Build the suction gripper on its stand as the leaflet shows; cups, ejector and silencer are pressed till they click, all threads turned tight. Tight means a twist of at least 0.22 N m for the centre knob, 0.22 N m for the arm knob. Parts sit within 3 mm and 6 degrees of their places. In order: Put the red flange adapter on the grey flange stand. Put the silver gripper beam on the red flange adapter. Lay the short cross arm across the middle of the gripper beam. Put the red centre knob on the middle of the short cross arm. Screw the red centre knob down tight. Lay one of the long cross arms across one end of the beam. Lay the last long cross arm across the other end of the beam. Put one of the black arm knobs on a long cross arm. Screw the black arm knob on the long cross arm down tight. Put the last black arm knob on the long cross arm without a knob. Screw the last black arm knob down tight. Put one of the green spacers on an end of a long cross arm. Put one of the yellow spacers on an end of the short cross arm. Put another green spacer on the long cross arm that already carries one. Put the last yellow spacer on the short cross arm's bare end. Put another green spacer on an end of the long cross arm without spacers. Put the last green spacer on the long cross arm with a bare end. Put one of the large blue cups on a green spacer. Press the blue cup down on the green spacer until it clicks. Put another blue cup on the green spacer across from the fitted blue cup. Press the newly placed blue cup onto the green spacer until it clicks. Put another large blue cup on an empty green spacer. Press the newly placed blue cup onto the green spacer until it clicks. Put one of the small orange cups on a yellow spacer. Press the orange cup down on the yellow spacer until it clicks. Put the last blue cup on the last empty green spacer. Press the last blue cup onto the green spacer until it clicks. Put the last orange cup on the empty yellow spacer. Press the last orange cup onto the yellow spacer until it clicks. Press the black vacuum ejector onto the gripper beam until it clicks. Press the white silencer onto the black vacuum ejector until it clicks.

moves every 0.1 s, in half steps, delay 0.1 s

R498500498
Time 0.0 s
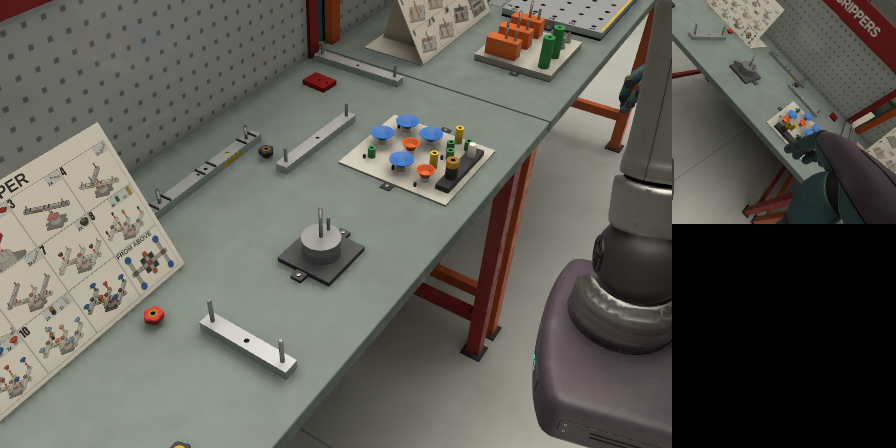C541 R635654501500600500406500535096t515488623i521606624m504606625r487607622l472604602e601571442

hold
Ri501500500r500489501l500498501
Ri502500500m501500500r500458494l502476507
R500498500m502500500r502437467l506446496
Rm502500500r503449447l507439468
Ri501500500r502476456l505461455
Rr501496479l501489465
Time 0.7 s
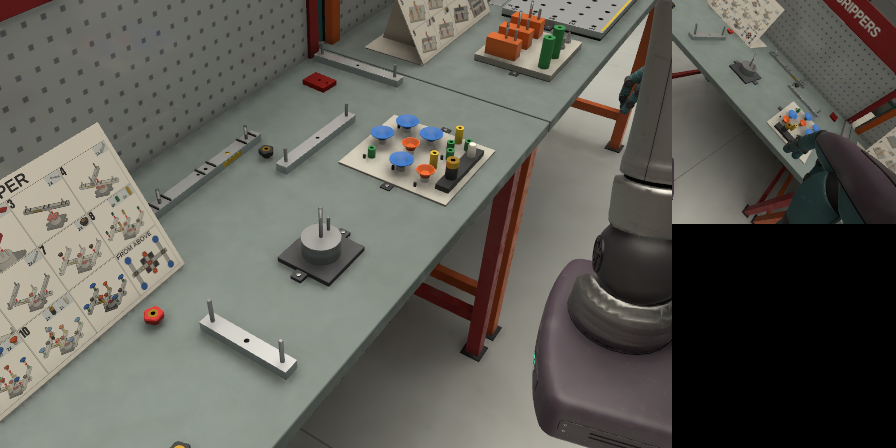C541 R635654501500600500406500535096t515488623i523606624m506606625r489543591l477550598e601571442

Rl500501483
Rr500500498
Rr500501496l501500497
R498502498e500494502
Rr500500498e502488506
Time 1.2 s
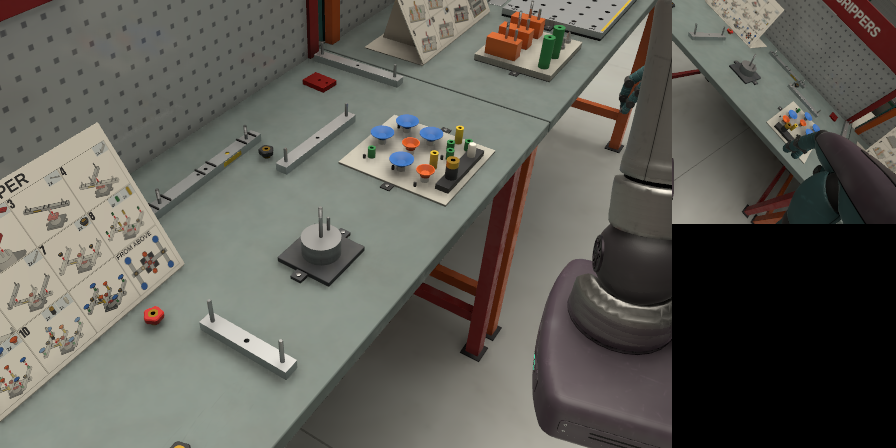C541 R635654501500600500406500535096t515488623i524605624m506606625r490540569l479539560e601571442

Rr500500499e503482508
Re503476512
Re505470516
Re507464519
Re506462523
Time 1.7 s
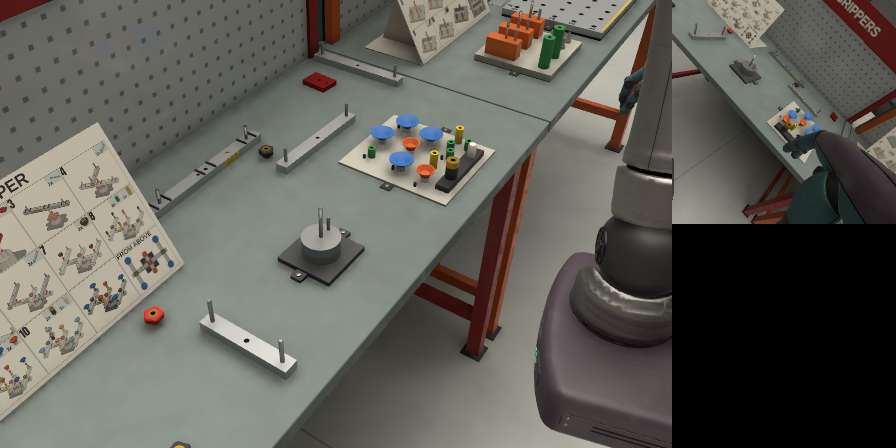C541 R635655501500600500406500535096t515488623i524605624m506606625r490540566l479539560e601568443

Re508460523
Re508458525
R500500498e510458527
Re510458527
Re510460527
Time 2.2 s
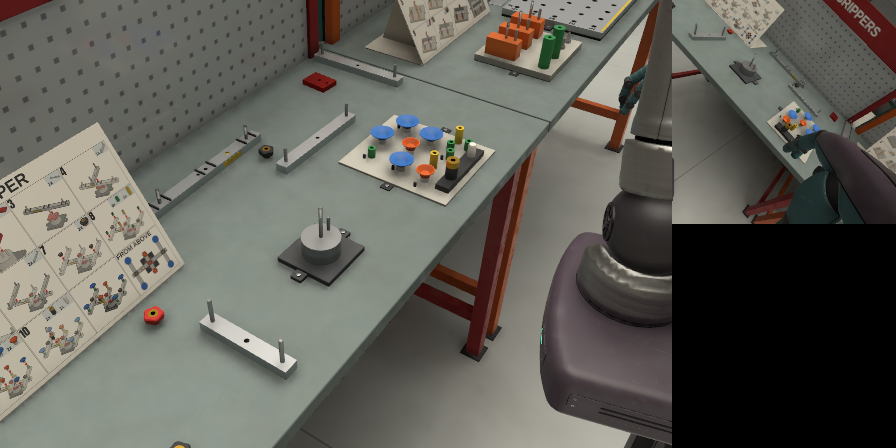C541 R635655501500600500406500535096t515488623i524605624m506606625r490540566l479539560e603560448

Re510460527
Re510464525
Re510468523
R498498498e509472519
Re507478515
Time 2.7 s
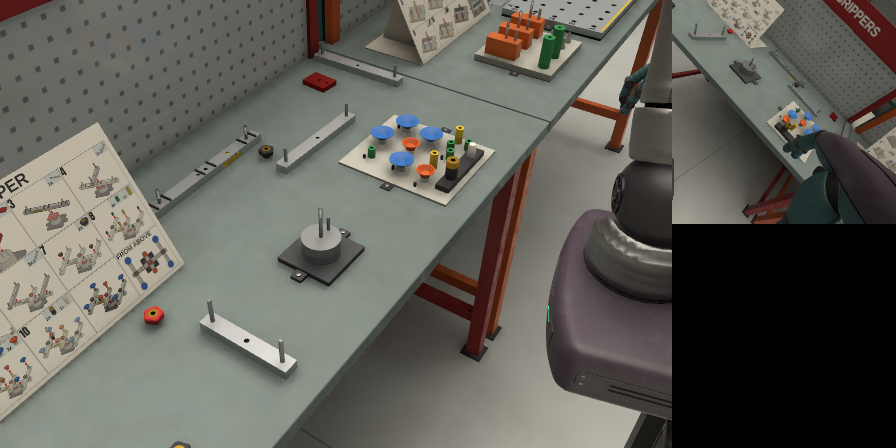C541 R635655501500600500406500535096t515488623i524605624m506606625r490540566l479539560e605552453

hold
Re502490506
hold
hold
hold
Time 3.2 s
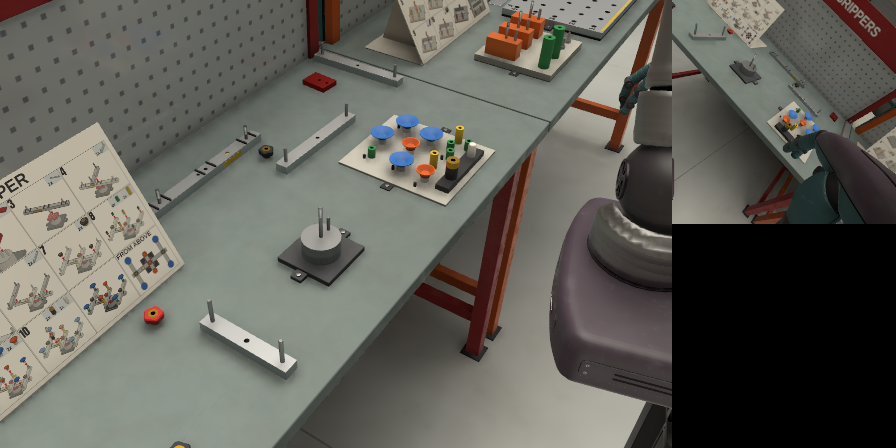C541 R635655501500600500406500535096t515488623i524605624m506606625r490540566l479539560e606550455

hold
hold
B502496500
B505488500
B508479500
B511471500
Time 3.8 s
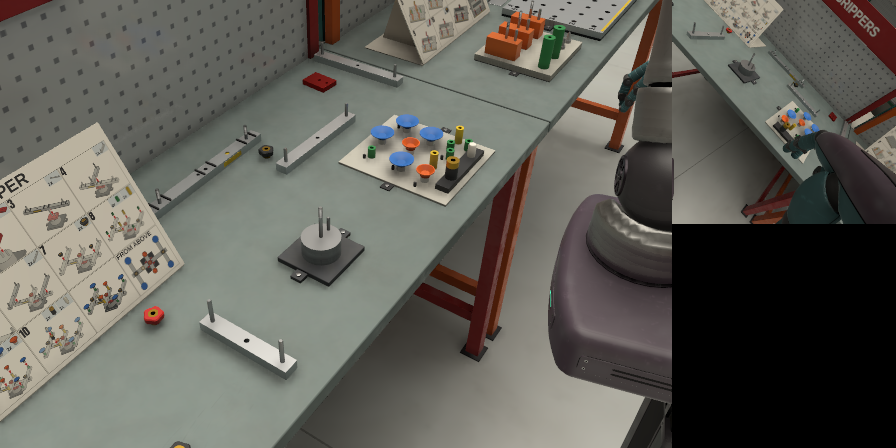C541 R635654502500600500406500535096t515488623i524605624m506606625r490540566l479539560e606549458

B514463500
B517456500
B520450499
B522445499
B523441500
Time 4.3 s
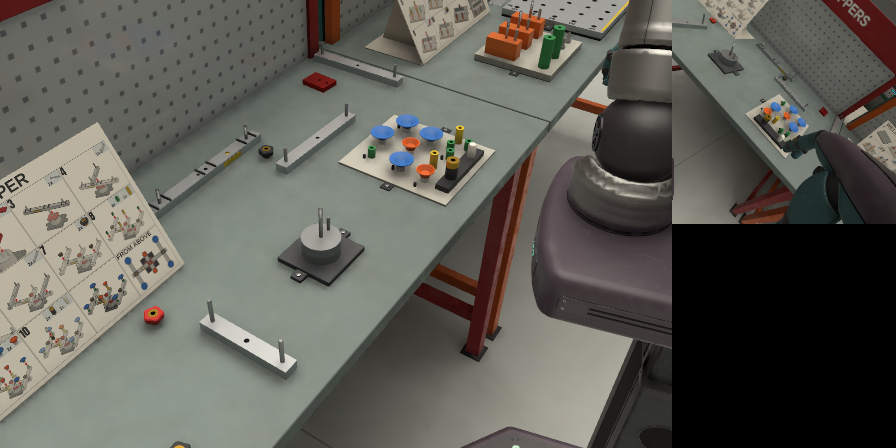C541 R635654528500600500406500535096t515488623i524605624m506606625r490540566l479539560e605549480

B524438500
B525437500
B526436499
B525436499
B525437500
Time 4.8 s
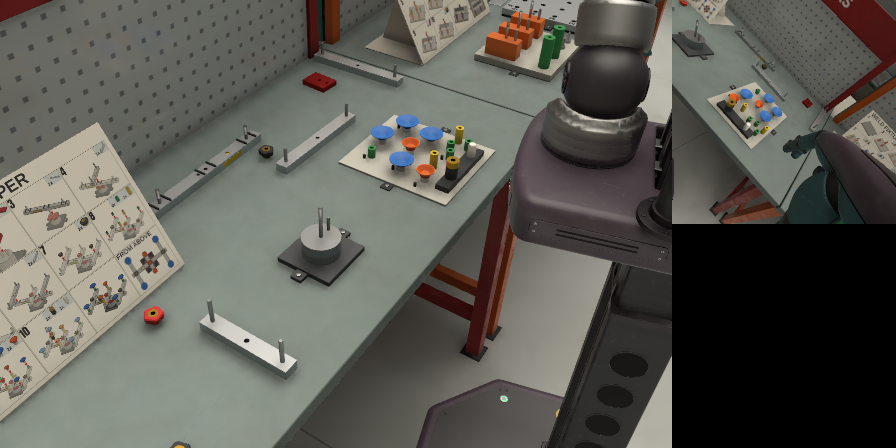C541 R635655565500600500406500535096t515488623i524605624m506606625r490540566l479539560e605549516

B524439500
B522443500
B520449500
B518455500
B515461499
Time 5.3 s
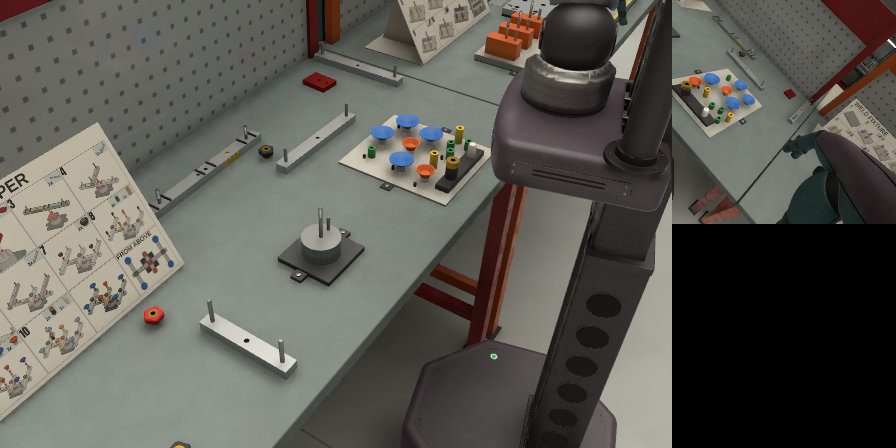C541 R634655599500600500406500535096t515488623i524605624m506606625r490540566l479539560e604549550

B512468500
B510476500
B507484500
hold
hold
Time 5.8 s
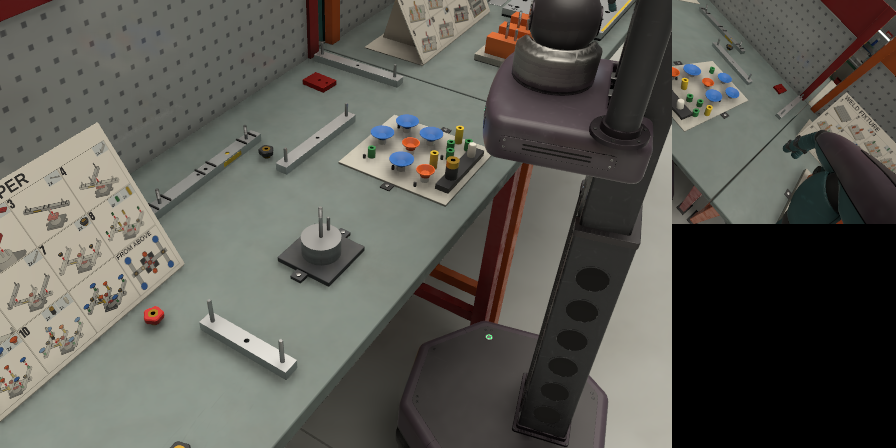C541 R634655613500600500406500535096t515488623i524605624m506606625r490540566l479539560e604549567

hold
hold
hold
hold
hold
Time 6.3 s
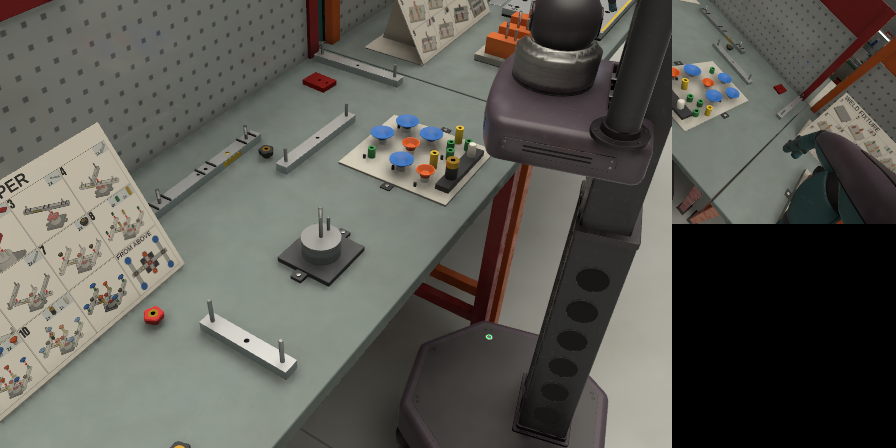C541 R634655613500600500406500535096t515488623i524605624m506606625r490540566l479539560e604549567

hold
R471494506494510498500t500509501i500488501m500491500
R438490517486522495500t500512501i500485501m500488500
R395500530480536494500t500513501i500487500m500488500
R367514538479548492500t500505500i500496500m500495500
R348530542481556492500t500505500i500498500m500495500
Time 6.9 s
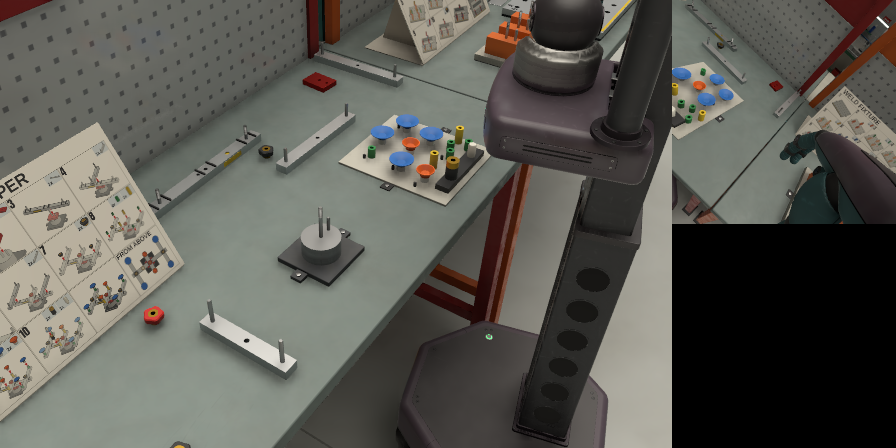C541 R629654614501600496409503541082t515497624i524592626m506597625r490540566l479539560e599547566

R342538542483558491500t500504500i500497500m500498500l500500499
R340546542487560491500t500514500i500492500m500494499r500500498l500500498
R340548542489558491500t500505500i500498500m500497500r500500499l500500499e417502489
R340552542492558493500t500498500i500503500m500499500l500500501e414510495
R342554542494558494500r500500501l500500501
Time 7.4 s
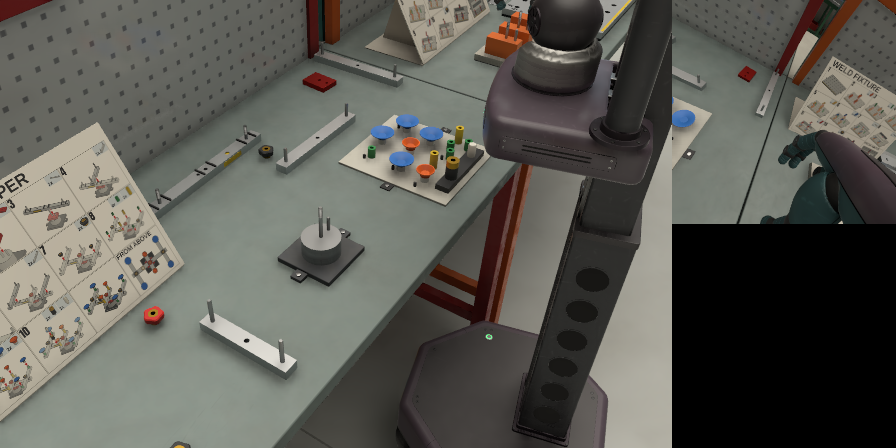C541 R597661623502598481434516573061t515511624i524585625m506588625r490540565l479539559e584545562

R344556540496558494500
R344558540498558494500
R345560538502558494500
R345560538504558494500
R347560538506558496500
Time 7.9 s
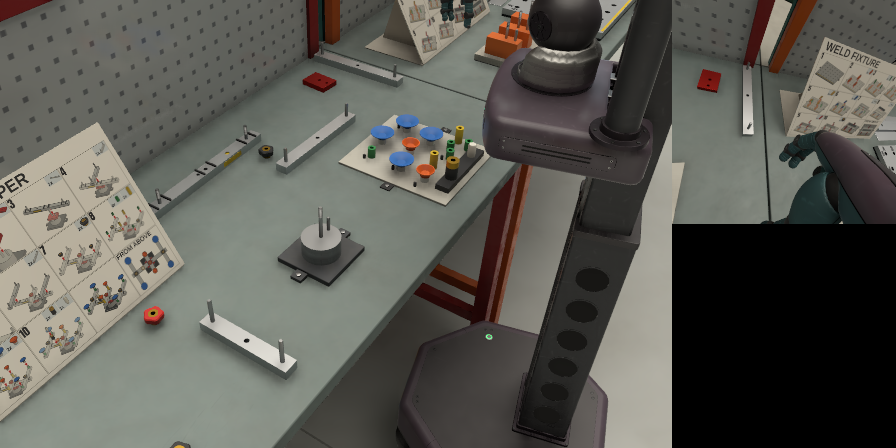C541 R566673632499597477467521592070t515504624i524589625m506589625r490540566l479539560e565551563

R347562538508558497500e322602466
R347564538510558497500e308630445
R347564538512558499500e307660425
R347564538514556501500e324684414
R349566536516556501500e351704410
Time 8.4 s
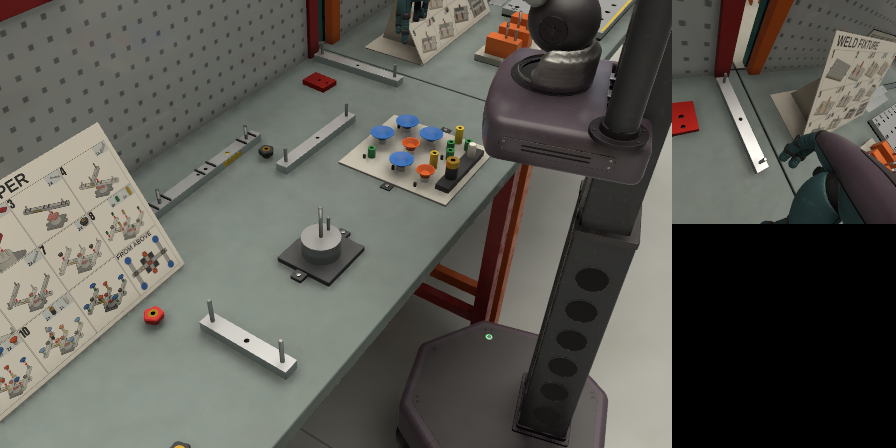C541 R539684639494598481502519598070t515504624i524589625m506589625r490540566l479539560e531571557

R349568534518556503500
R351572534520558504500
R353578533522558506500
R359582531523556508500
R378586525523548510500
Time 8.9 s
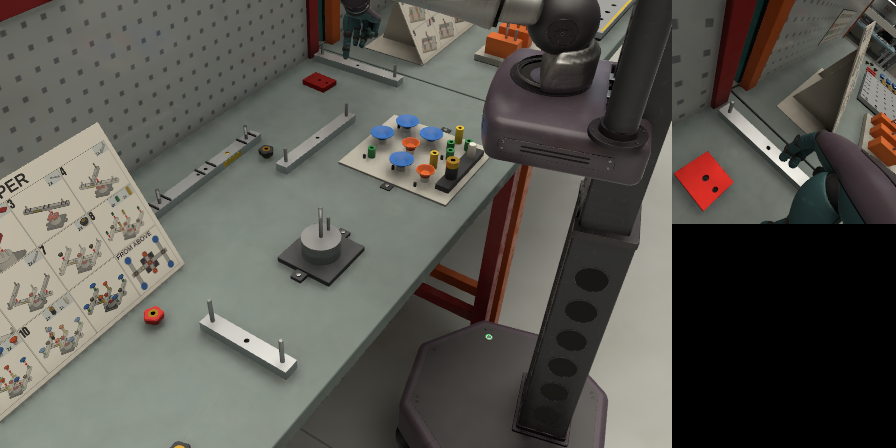C541 R509698648488599495539509592070t515504624i524589625m506589625r490540566l479539560e509611543

R402584518521540510500
R439562511515526507500
R469536506
hold
hold
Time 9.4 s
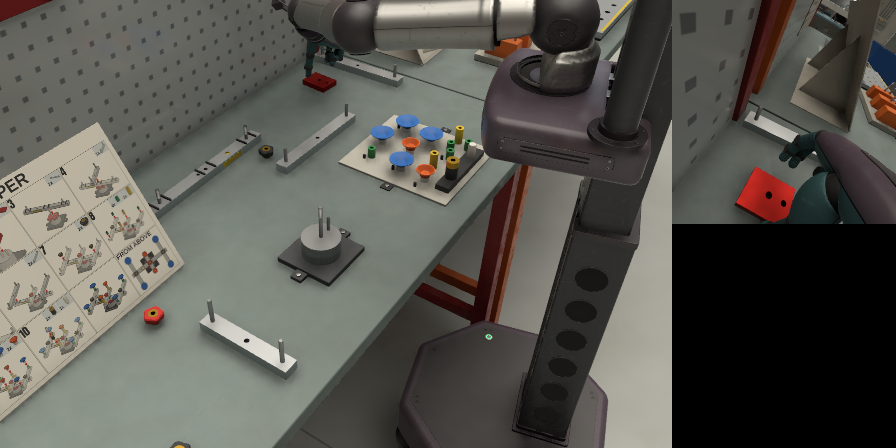C541 R488713653485598512563500578070t515504624i524589625m506589625r490540566l479539560e509636544

hold
hold
R506516500
R508534501
R508550499e511540507
R506552500e513542509
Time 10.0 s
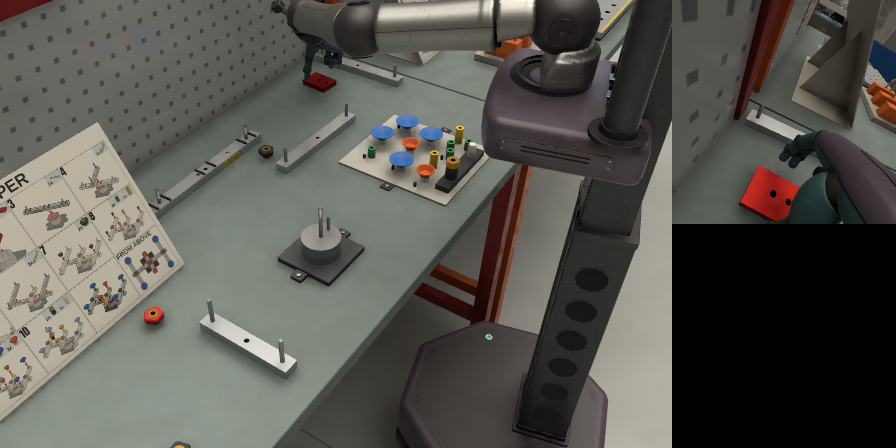C541 R487716653484598513564500577070t515504624i524589625m506589625r490540566l479539560e510638544

R504536500e509530509
R504520500
hold
R502502498t500505500i500495500m500495500
hold
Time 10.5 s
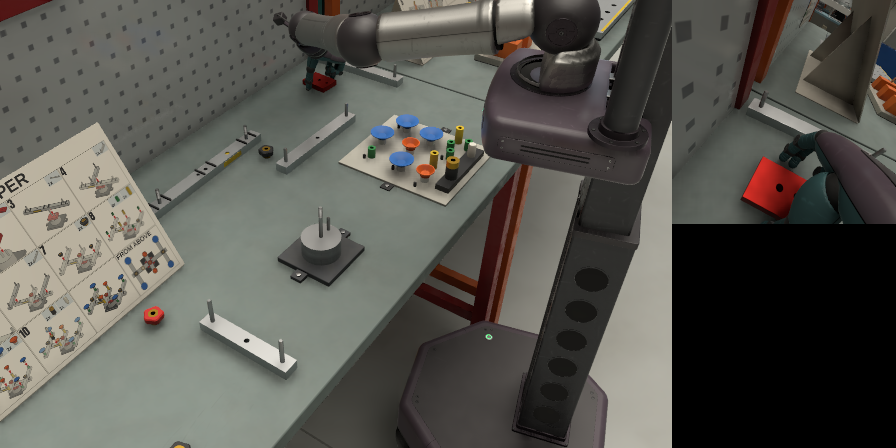C541 R488722653484598513564500577070t515504624i524589625m506589625r490540566l479539560e511643545

Rt500505500i500495500m500495500
Rt500504500i500495500m500495500
Rt500504500i500495500m500495500
Rt500504500i500495500m500495500
Rt500504500i500495500m500495500
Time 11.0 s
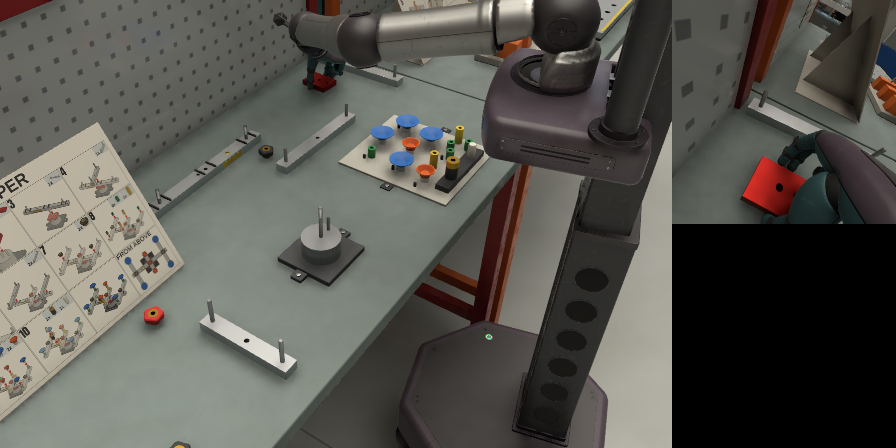C541 R488723653484598514564499577057t515510624i524582625m506584625r490540566l479539560e511643545

Rt500504500i500499500m500495500
Rt500499500m500495500
Rt500503500i500498500m500499500
Rt501512498i499493499m500496499r500501498l500500498
Rt501521497i499490499m500492498r500500497l501500497
Rt501522496i499489498m500490498
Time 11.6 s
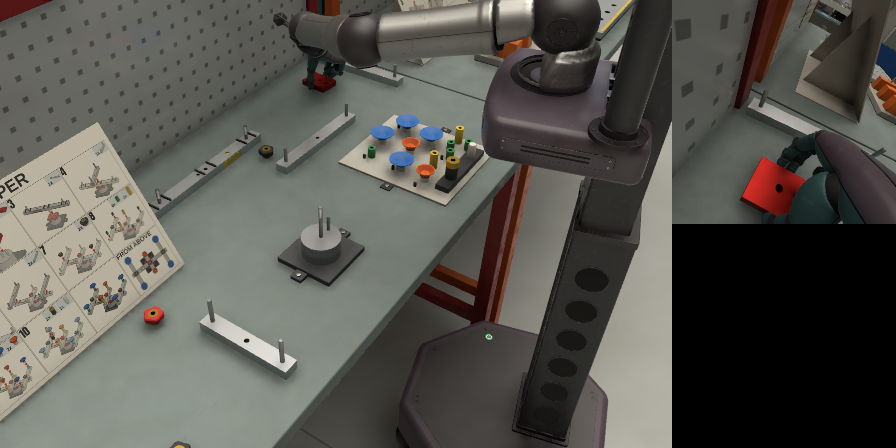C541 R488723653484598514564499577051t515513624i524579625m506579625r490540566l478539559e511643545

Rt501522496i499488498m500489498r500500497l501501497
Rr500500497
Rl500500498
Rt502522496m499489498r500500497l500500498
hold
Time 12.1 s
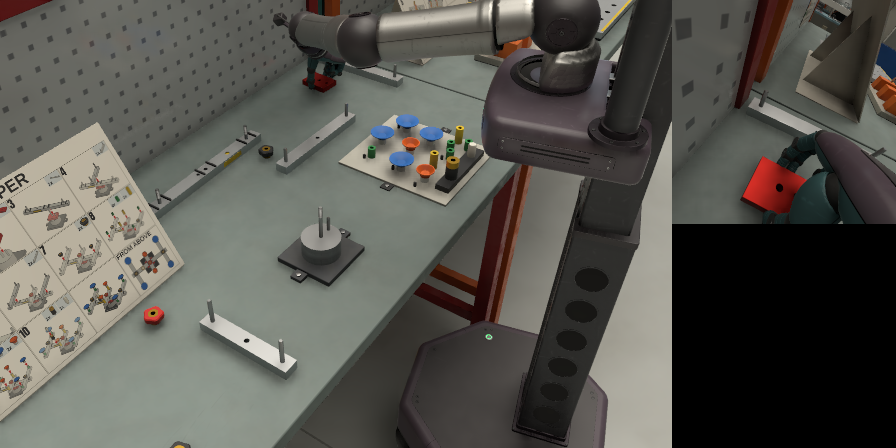C541 R488723653484598514564500577048t515515624i523578625m507578625r490540561l479540555e511643545

Rr500501497l500501498
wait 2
Rr500501498l500501498
R504498498
hold
Rr499502499
hold
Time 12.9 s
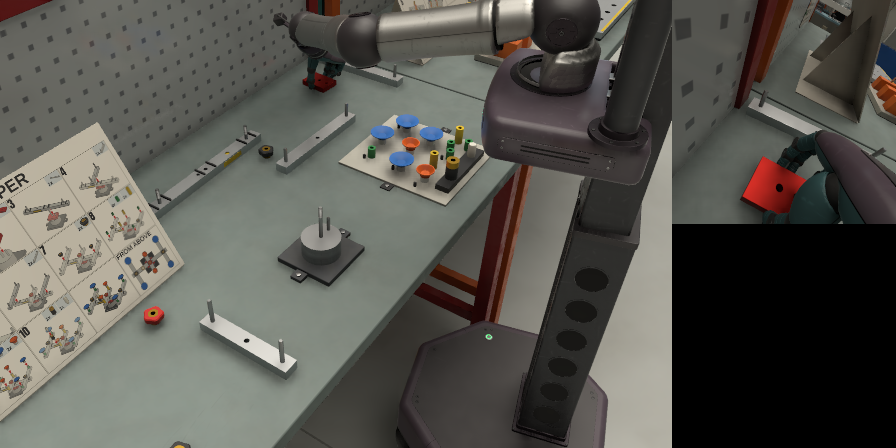C541 R488723653484598514564500577048t515514624i523578625m506578625r490542556l478542551e511643545

hold
R503474488500498500500
R502452474500494500500
R501434442500484500500
R503432408500474500500
R505438382500466500500e472414373
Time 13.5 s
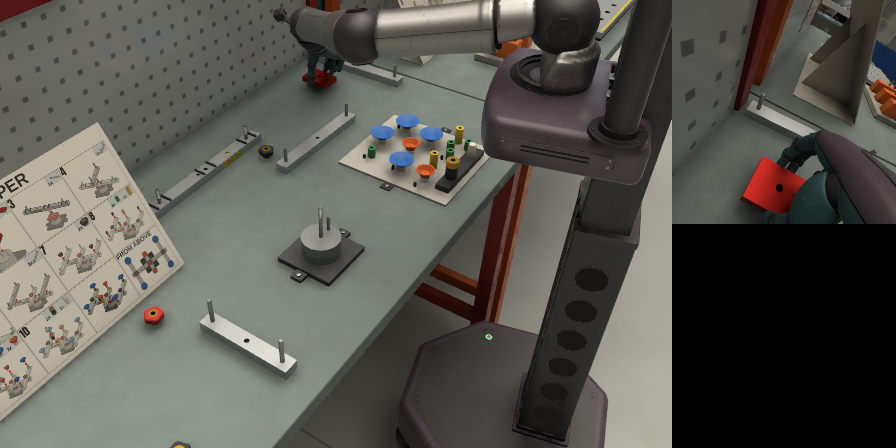C541 R488717650484598513561500579048t515514624i523578625m506578625r490543556l478542551e509638540

R506446366500462500500
R507454360500460500500
R507458358500460498500
R509462358500458498500
R509462358500458498500
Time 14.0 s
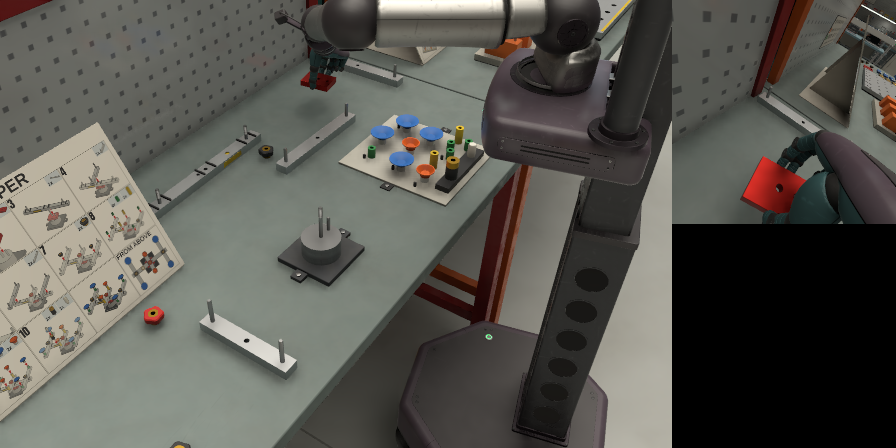C541 R488707625481598509540500592048t515514624i523578625m506578625r490543556l478542551e505618516

R507464358500458500500
R507466358498458500500
R507468358498458500500
R507468358498458498500
R505468358500458498500
